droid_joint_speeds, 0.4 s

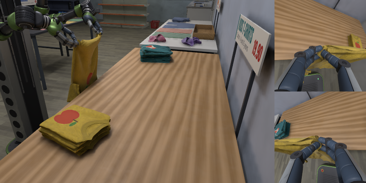R joints 12 -22 133 67 -83 70, 457 -131 263, 66 31 -68, 12 -94 -31, 0, tips 0 -8 145, 12 3 147, -12 4 146. L joints 11 -22 133 67 -83 70, 457 130 263, 66 -31 -68, -13 -94 31, 0, tips 0 8 145, 12 -3 147, -12 -5 147. Torso joints 727. Base. Camera 1050 -1005 504, -26 85 -45, 96 30 0

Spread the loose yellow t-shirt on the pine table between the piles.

[-0.06, 0.07, -0.06, -0.04, 0.03, 0.04, 1.00, 0.000, 0.000, 0.000, 0.000, 0.000, 0.000, 0.000, 0.000, 0.000, 0.01, 0.07, -0.08, 0.01, -0.02, 0.01, 1.00, 0.000, 0.000, 0.000, 0.000, 0.000, 0.000, 0.000, 0.000, 0.000, 0.000, 0.027, 0.101, 0.001]
